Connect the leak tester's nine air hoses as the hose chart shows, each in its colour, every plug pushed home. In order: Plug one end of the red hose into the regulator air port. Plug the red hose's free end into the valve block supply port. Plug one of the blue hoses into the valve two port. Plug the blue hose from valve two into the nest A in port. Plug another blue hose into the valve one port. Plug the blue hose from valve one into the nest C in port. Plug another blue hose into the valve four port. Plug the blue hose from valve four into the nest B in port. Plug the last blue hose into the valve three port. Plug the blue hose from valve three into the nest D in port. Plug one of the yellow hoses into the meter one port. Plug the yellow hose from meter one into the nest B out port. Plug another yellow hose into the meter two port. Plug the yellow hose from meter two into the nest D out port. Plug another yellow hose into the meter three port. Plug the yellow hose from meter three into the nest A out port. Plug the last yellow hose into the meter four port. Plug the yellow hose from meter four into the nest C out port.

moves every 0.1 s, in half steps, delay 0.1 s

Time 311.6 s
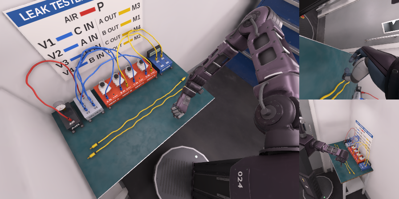C564 R534661313446584495493490401010t515523591i514556591m506536562r492534556l482533551e588567351

R431494498529512506500
R418480504526520514500
R408464505522528523500
R401448504515532533500
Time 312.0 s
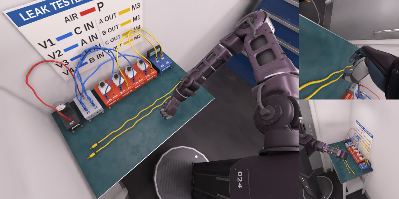C564 R516657315439577521479510403010t515523591i514556591m506536562r492534556l482533551e586572351

R397430501508532541500e487520501
R401412495499530547500e483514501
R406396488495526551500e479508503
R419388482489522553500e477504504
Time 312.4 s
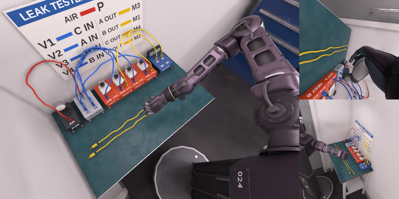C564 R498642316427558536458504409010t515523591i514556591m506536562r492534556l482533551e584575351

R434384480485518553500e477498504
R450384477481512550500e477492504
R463390477480506549500e477486504
R476396476479502545500e479486503
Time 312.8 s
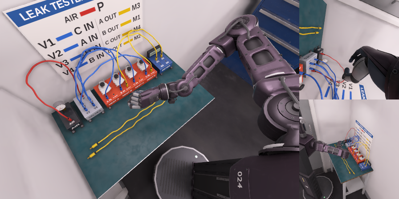C564 R484617312414532540452476416010t515523591i514556591m506536562r492534556l482533551e579574351

R485408476481500540500e484488503
R492422477483498534500e487494501
R496436482486496528500e491496500
R500452485489496520500e494494501
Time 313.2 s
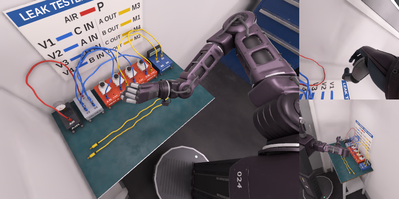C564 R481596307407511536464451421010t515523591i514556591m506536562r492534556l482533551e575572351

R502468490493496514500
R501484493497498508500
R498494496499500503500
hold
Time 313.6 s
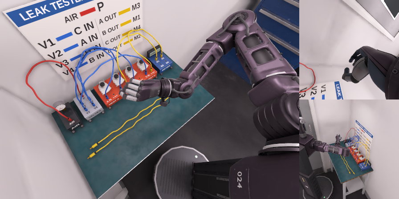C564 R481591306406506534468446422010t515523591i514556591m506536562r492534556l482533551e574571351

R499500498
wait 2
R498500496
R494498492503500501500
R490498487504498500500
R485498481507498501500
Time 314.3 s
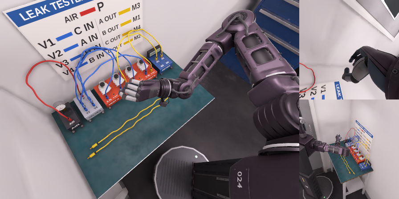C564 R481591306406506534468446422010t515523591i514556591m506536562r492534556l482533551e573571351

R480496476508498503500e475506498
R475496470508498503500e470516496
R473496464508496503500e464518494
R470496459508496503500e458522490
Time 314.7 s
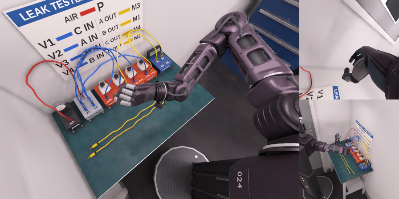C564 R476590300405502532471450418010t515523591i514556591m506536562r492534556l482533551e565574350

R468494453508496503500e457528489
R466494450506498504500e454534486
R467494447504498505500e454544481
R467494447500500504500e456554476
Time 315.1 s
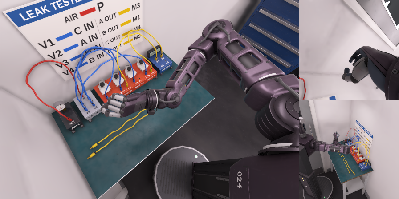C564 R468589291405498530474454415010t515523591i514556591m506536562r492534556l482533551e555581347

R468494449497502503500e460564470
R470494454495504502500e466572465
R470496463492508502500e475582461
R472498478489512501500e482586451
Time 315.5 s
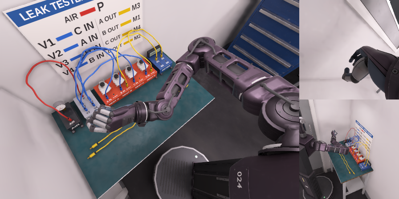C564 R462588282405497532474451417010t515523591i514556591m506536562r492534556l482533551e549592342

R473504495486518498500e496592447
R477516513481522493500e510596440
R481528535480526489500e525598434
R488544556480530485500e538596430
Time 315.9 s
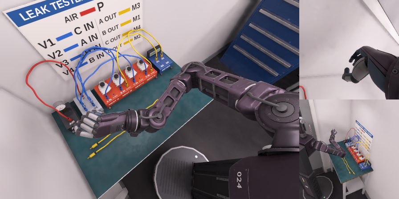C564 R456590281410503543463444426010t515523591i514556591m506536562r492534555l482533551e547611331

R497564576479534479500e551592424
R512586593479538474500e565584420
R531608607480542470500e576574417
R553628616482542464500e585564413
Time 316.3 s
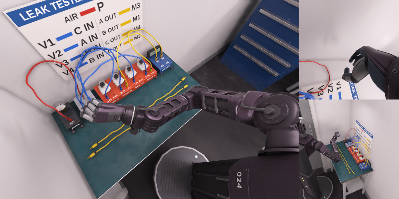C564 R457607300427527563436442450010t515523591i514556591m506536562r492534555l482533551e561633312

R580644622483544462500e593554409
R608654620484546459500e596540412
R632650616485546458500e593526416
R655640612484546459500e587514421
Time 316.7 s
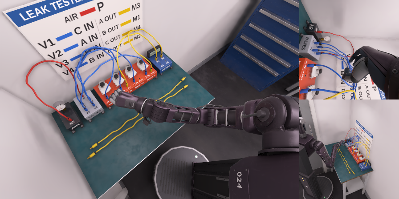C564 R473634323455550574413457477010t515523591i514556591m506536562r492534555l482533551e577641298

R666616604483546464500e574504431
R672596597483550468500e561498441
R664568585487550475500e545496453
R657548573487548482500e534494463
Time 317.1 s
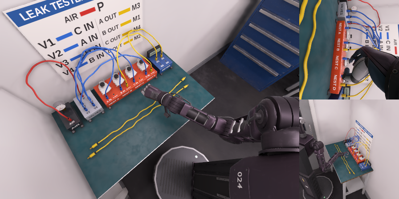C564 R509661346496566575403481512010t515523591i514556591m506536562r492534555l482533551e594642284

R645532561487546486500e523496469
R633520551489544490500e516496477
R619510540490542493500e511496482
R601506529494536496500e509498485
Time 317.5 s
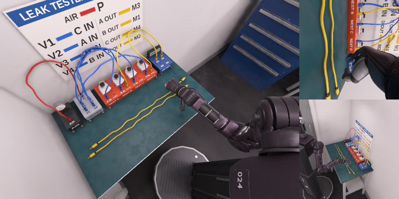C564 R542669360527572564411494544010t515523591i514556591m506536562r492534555l482533551e601641277

R584502521494532496500e506498489
R568500515495526498500e503500492
R551498510497520499500
R533500505499512498500
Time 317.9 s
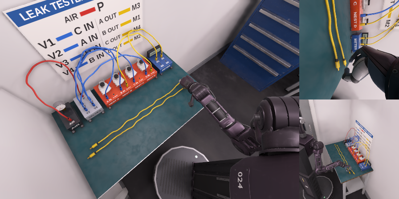C564 R564671365543574551424499565010t515523591i514556591m506536562r492534555l482533551e603640274

R516498501499506498500
hold
hold
hold
